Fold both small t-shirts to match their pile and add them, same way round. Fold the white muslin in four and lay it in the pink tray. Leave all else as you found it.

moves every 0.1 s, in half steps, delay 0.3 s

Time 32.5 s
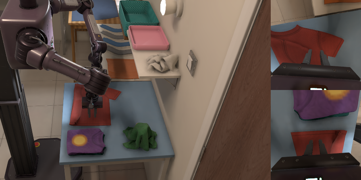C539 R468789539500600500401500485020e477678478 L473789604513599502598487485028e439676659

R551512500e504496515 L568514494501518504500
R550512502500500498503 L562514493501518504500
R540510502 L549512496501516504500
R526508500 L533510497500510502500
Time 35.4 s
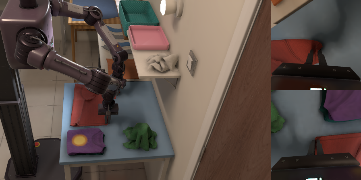C539 R487800539498600500401498485004e477682483 L494800604496600501592504462013e452683639

L493504503
R494502497
hold
hold
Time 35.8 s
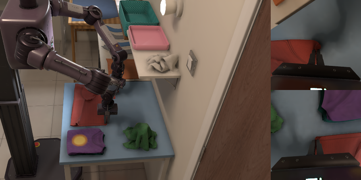C539 R485800539498600500401498485004e477682483 L493800605497600501592504462004e452683640

hold
hold
hold
hold
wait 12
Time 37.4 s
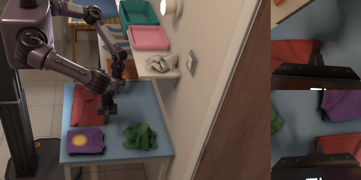C539 R485800539498600500401498485004e477682483 L493800605497600501592504462004e452683640

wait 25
R498498498500500498500 L494494501503496496500
R496494497501500494500 L492484501503492492500e498484514
R494488497501500492500 L492468499504488488500e495480521
R494482497502500490500 L488458498504484486500e487480530
R492478499502500488500 L485456496504482485500e485482530
R492480499502500488500 L480460497504482486500e488484524
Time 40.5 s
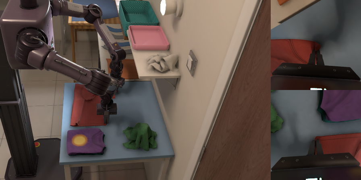C539 R485799538501600501401502485004e477682481 L492797605501600503594500467004e451680644

R490482498502500490500e503488496 L476462496504482488500
R488484498502500490500 L470464495504482488500
R488486498502500490500 L464468494502482490500
R484488498502500490500 L460474494502482490500
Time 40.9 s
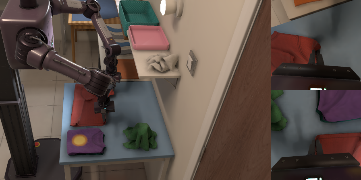C539 R483795538510600502402510485003e477679478 L488788604511599507598490480004e447676650

R484490498502500490500 L459478492504482490500
R484492496502500490500 L457482493503482492500
R484492496501500492500 L455486491501482492500
R482494497501500492500 L453490493500484490500
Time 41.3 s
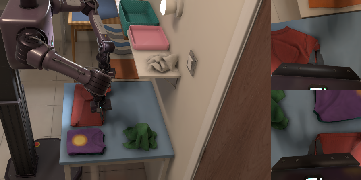C539 R481792538517598503403518486003e477678476 L480782603518598511598483493004e444675655

R482496497502500490500 L453496493500484490500
R482500497502500490500 L453500493501482492500
R482502497502500490500 L453504493501482492500e503514492
R483502495502500490500 L455508491500484490500
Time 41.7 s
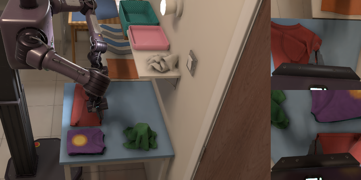C539 R477791537524597504404524486003e477678475 L470780601523596514597476506004e441677657

R482502497502500490500 L455512491500484490500
R484504498502500490500 L457514493500482490500
R484508498502500490500 L459520494500482490500
R486510498502500490500 L460526494500482490500
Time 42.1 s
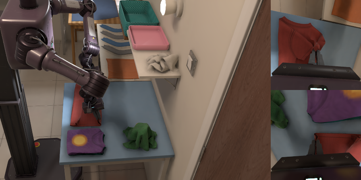C539 R474791537531595505406531486003e476680475 L461782600528595517593469519004e441681655

R488512498502500490500e490522498 L466532495498482490500
R490512498502500488500e489524494 L472534496498482490500
R492512499502500488500 L478536497498482488500
R494514497502500490500 L484538496498484488500
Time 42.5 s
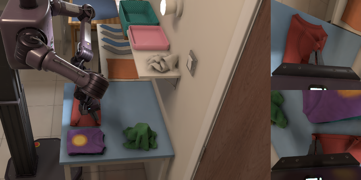C539 R471794536538592506409538486003e475684475 L453787599532592520587462532004e439689653

R496512499501500492500 L490532498497486491500
R496508499501500494500 L494522499497490493500
R496504499501500496500 L496510499
R498500500
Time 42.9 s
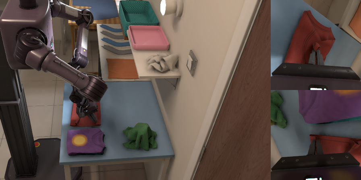C539 R470797536545589507412545487003e474687476 L449795598537590523579456543004e438694650

hold
hold
hold
hold
R498498500500500500512 L498498498500500500512
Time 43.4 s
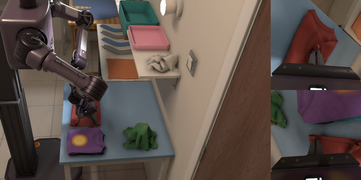C539 R470797536546588507413547487003e474687477 L449797598538590523578455545004e438694650

R498496500500500500514 L498496498500500502513
R498496500500500502500
R498496500500500502515 L496498499498498502514
R496498499500500502500
R496498499500500502507 L496498497500500502500
R496498499500500502500 L496498497499500504500
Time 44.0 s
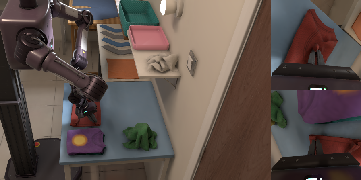C539 R470797536545589507412546487006e474687476 L449796598537590523578457545018e438694651

R496498499500500502500 L496498497
R498500500500500502500 L496498497498500500500
L496500497498500500503
hold
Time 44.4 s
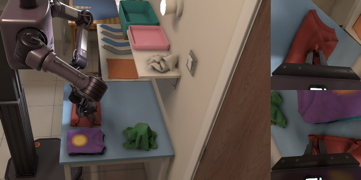C539 R469797536544590507411544487020e474687476 L448796598535591522579459546018e437695651

R498498500 L500498500
hold
hold
hold
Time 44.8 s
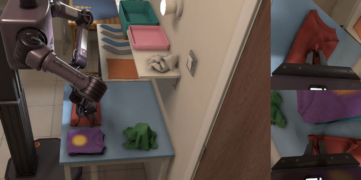C539 R469797536543590507411544487020e474687476 L448796597535591521579459546021e437694651

R492500499499500504500 L493500495497500504500e505496497
R482502497498500510500 L485500490495498509500e502498498
R475502494497500518500 L476502484491498517500
R471502493497500522500 L473502482489498521497
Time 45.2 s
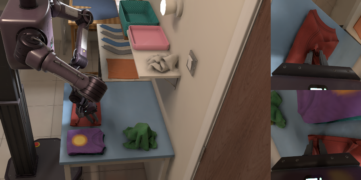C539 R469797536542590506411543487020e474687475 L448796597534592521579460547021e438694651

R468500495496500524500 L471498481486498522508
R468498497496500526500 L472496484484496524509
R474492496496502524500 L478494488484496522500
R479488495497506522503e504490499 L483490491487498518510
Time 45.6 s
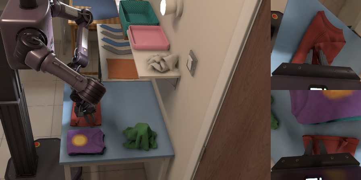C539 R463797535528596504405528486020e473688473 L442796593520597513583476551021e437693653

R483484491499514518500 L488484500490496513503
R486478488500522512506 L493480507495492507495
R489470480500524510500 L496476516497492506500
R493462479500524510506 L495470521497494506500
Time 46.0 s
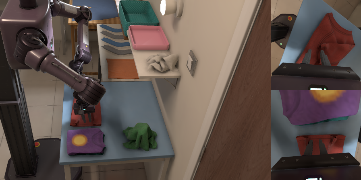C539 R458795534512599502401512491020e473687471 L439794592506600504583493555031e434690657

R498456475500524510500 L498466528495492503506
R500454474498524510500 L499466530495492503507
R501460478499520508500 L500470528497494504500e482468526
R502472484499512504500 L501478522
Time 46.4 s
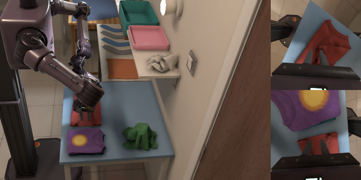C539 R457787529504600501401504509029e471684464 L438788597502600501580497560029e430685663

R502486490500506502500 L502488512
hold
hold
L498500500
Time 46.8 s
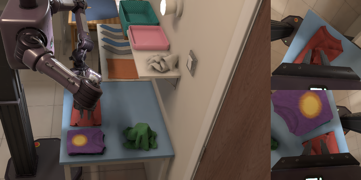C539 R458781526500600500402500520029e470680460 L439783601501600500579500562030e426680667

hold
R498498500
R502498498500496500500 L499498496500502500500
R508498499502492500500 L498498490500508500500
R516500499502486502500 L499498480500516500500
R525500498502478502500 L498498471502524500500
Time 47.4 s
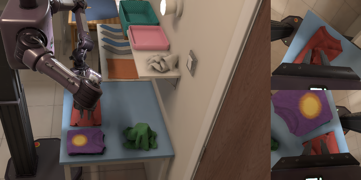C539 R458781526500600500402500520029e470680460 L439783601501600500579499562030e426680667

R529500496502474502500 L499498465502528500500
R529500496502472502500e506484501 L500500464500530502500
R526500500504472503503e507482505 L500500464500530502500
R526500500504472503500e505488505 L498498463502530500500
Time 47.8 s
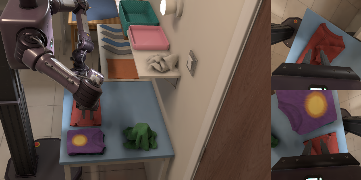C539 R462781526499600501400498506029e470678459 L439783597500600501587499550030e432682663

R524500500501472504500 L498498463502530500500
R524500502501472504500 L498498463502530500500
R522502503504472503500 L500498464500530500503
R520502501504472503500 L500500464500530500500
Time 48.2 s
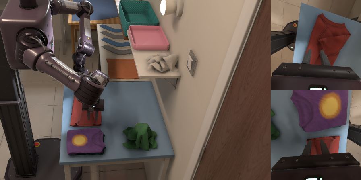C539 R469781525496600502401496485032e472675460 L439783589499600501596500529030e440685655

R518502501502472502500 L497500465502530500500e533500459
R516502500502472502500 L497498465502530502500
R512502502502472502500 L500498464500530502500
R510502502502474502500 L500498464500530500500
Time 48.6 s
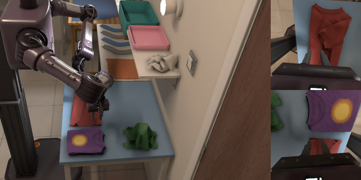C539 R474782526492600503407494464032e473674461 L439783581499600502600500506033e446686646

R510502502502472502500 L497498465500530500500
R506502501504472503500 L498500463500532500500
R504502503504472503503 L500500464502530500500
R502502502504472503500 L500498464502530500500
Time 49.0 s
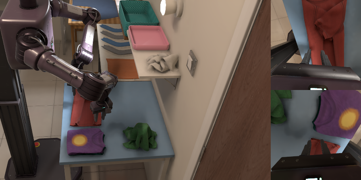C539 R477782526490599502417493445032e474673464 L439783573499600503598501483033e451687637

R498504502504472501500 L500500464500530502500
R496504501504474501500e506492511 L499502465500530502500
R495504503504474501500 L499502465500530502500
R497504504504472501500 L499502465500530500500
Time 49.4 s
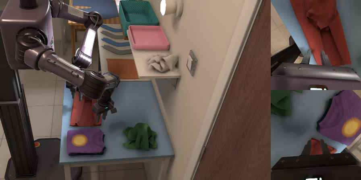C539 R478783526487599503431493428035e475672465 L439783564499600504592502460033e455688628

R497506506506472501500 L499504465502530500500
R495506505506472499500 L497506465502530502500
R493506507504472499500 L498506463500530502500
R495506509504474501500 L500508464500530502500
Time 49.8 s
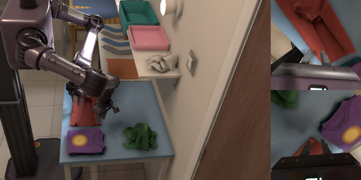C539 R478785527486599503448495415035e476671467 L440784557499600504580504440033e458688618

R494508511506474501500 L499508465500530502500
R492508511506472501500 L499508465500530500500e505494454
R492508511504472501500 L499510465500530500500
R492508511504472501500 L499510465502530502500
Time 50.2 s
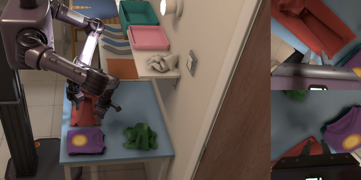C539 R477786528485599504467499406035e477671469 L440786548498600506564506423033e458689609

R490508513506472501500 L499510465502530502500
R490510515506474499500 L500510464500532502500
R490510515506474499500e500514512 L499512465500530502500
R490510515504474501500e498518510 L499512467500528500500
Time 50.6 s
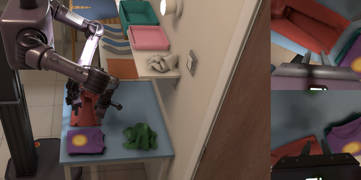C539 R476789531483598505488503401035e478672472 L440788540498600507544507411033e459688598

R492508515504476501500 L499510469500526500500
R492506513504482501500 L499506478500520502500e491510478
R495502507502490500500 L500502488500512500500
hold
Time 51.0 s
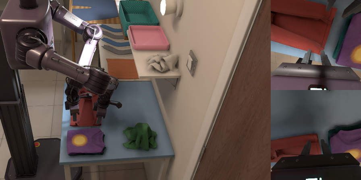C539 R474791533482598505508507401035e478675475 L440791532498600508523508403033e457688589

L498500500
hold
hold
hold
